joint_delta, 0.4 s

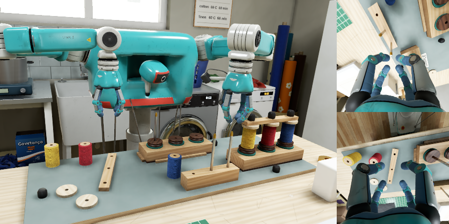R joints 76 63 -61 134 97 -94 51, 319 -203 181, 0 0 -100, 81 59 0, 50, tips 0 -32 123, 32 0 123, 0 32 123, -32 0 123. L joints 91 31 -69 68 -87 97 -104, 538 100 204, -2 1 -100, -94 -35 1, 22, tips 0 18 123, 18 0 123, 0 -18 123, -18 0 123. Torso joints 485. Base. Camera 1123 -358 422, -88 39 -28, 39 92 5

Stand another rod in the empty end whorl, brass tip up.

R388710517545481571324499t500499500i500500500m500500500r500500500 L493497497499493489503499t500500500i500500500m500500500r500500500 B500500500
